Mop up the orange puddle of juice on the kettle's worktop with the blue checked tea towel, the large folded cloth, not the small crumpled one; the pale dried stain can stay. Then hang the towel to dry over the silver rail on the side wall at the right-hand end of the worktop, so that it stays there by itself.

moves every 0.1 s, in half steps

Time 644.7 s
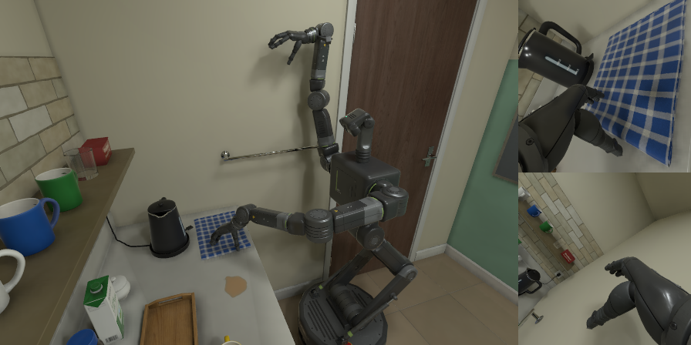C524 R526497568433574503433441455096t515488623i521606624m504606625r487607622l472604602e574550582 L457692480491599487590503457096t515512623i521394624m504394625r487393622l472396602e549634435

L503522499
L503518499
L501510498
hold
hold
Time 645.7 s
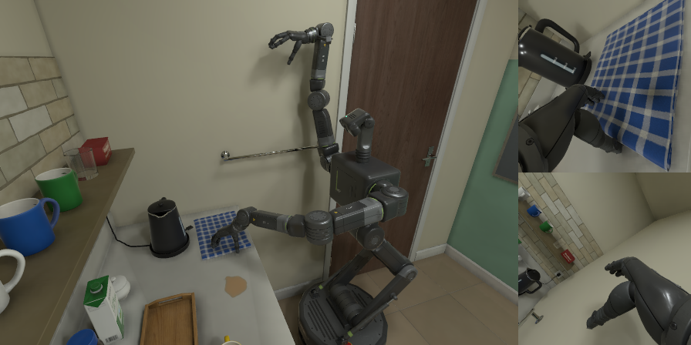C524 R526497569433574503433441455096t515488623i521606624m504606625r487607622l472604602e574550582 L457695480490599487590503457095t515508624i521397625m504398625r488398622l472398604e549636435

L503498499t500493500i500507500m500505500r500505500l500503502
Li500507500m500505500r500505500l500504502
Lt500495500i500507500m500505500r500505500
Lt500494500i500508501m500505500r500505500
Lt500493500i500508501m500505500r500505500l500502501
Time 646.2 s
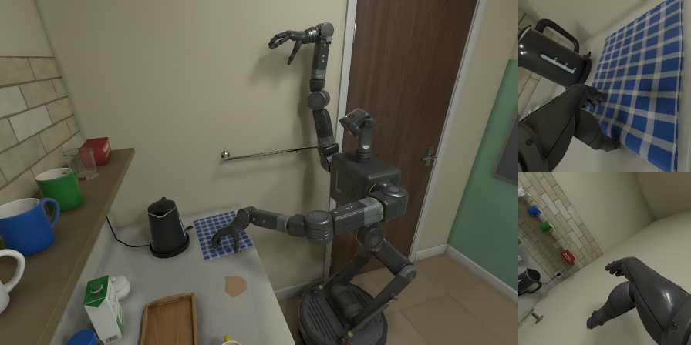C524 R526497569433574503433441455096t515488623i521606624m504606625r487607622l472604602e574550582 L457694480491599487590503457079t515500624i521406625m504406625r488407622l472402606e549636435

Li500508500m500505500r500505500
Lt500494500m500505500r500505500l501502501
L502500497t500494500i501506500m500505500r500505500l501504501
Lt500494500i501507500m500505500r500505500l500504502
Lt500494500i500507500m500505500r500505500l500502501
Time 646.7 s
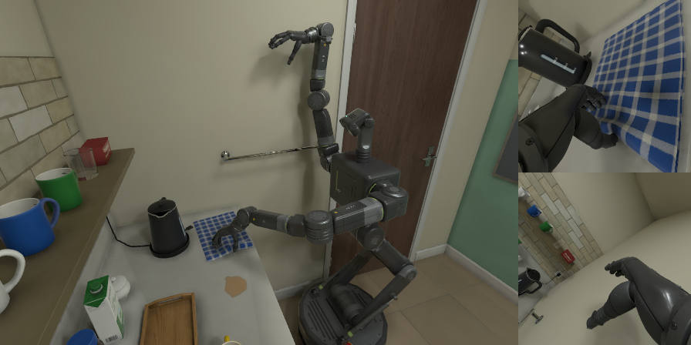C524 R526497569433574503433441455096t515488623i521606624m504606625r487607622l472604602e574550582 L457694480490599487590503457063t515492624i521413625m504414625r488414621l472407608e549636435

Lt500495500i500507500m500505500r500505500l500505502
Lt500495500i500507500m500505500r500505500l500508501
Lt501495500m500505500r500505500l500504501
Lt501496500i500506500m500505500r500505500l500504500
Lt500496500m500505500r500505500l500504500
